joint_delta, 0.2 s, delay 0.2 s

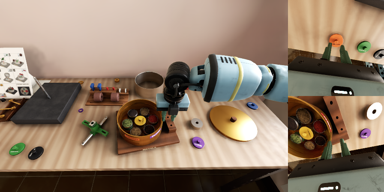R joints 114 28 -99 102 -89 82 -106, 471 -101 134, 1 0 -100, 0 -100 0, 27. L joints 92 82 -87 66 94 -75 -16, 398 689 62, 0 0 -100, 0 -100 0, 27. Torso joints 455. Base. Head 0 44. Camera 166 0 555, 72 0 -69, 0 -100 0

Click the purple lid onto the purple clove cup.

R511667474620481490453500 L502501501502499498501500 T499 B500500500 E500500
